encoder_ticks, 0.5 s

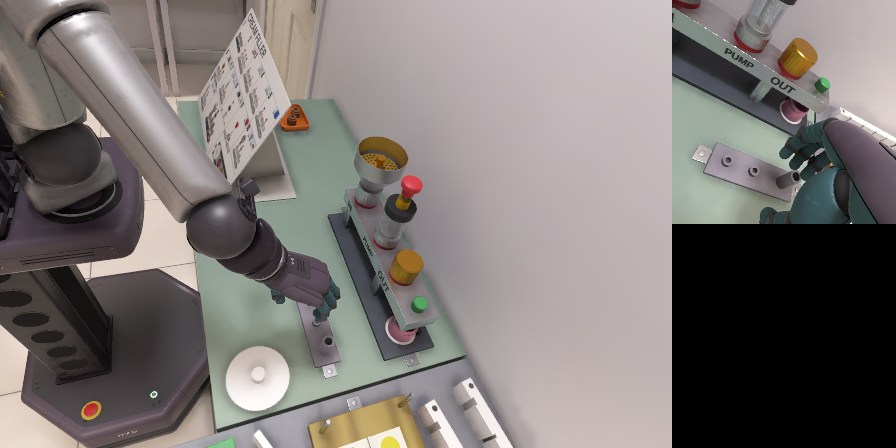R joints 57 16 5 112 47 32 -78, 397 -303 916, 0 1 -100, 98 -19 0, 51, tips 15 19 125, 21 87 126, 4 83 126, -12 77 122, -28 77 109. Torso joints 586. Base. Camera 258 -582 1476, 34 56 -75, 93 -31 19
2698,2227,2099,3325,2581,2413,1162,51,15,19,125,21,87,126,4,83,126,-12,77,122,-28,77,109,586,0,0,2048

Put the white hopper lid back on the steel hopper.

2867,2339,2097,3286,2651,2483,904,35,15,26,123,21,73,125,4,74,125,-12,74,121,-27,76,109,586,0,0,2048
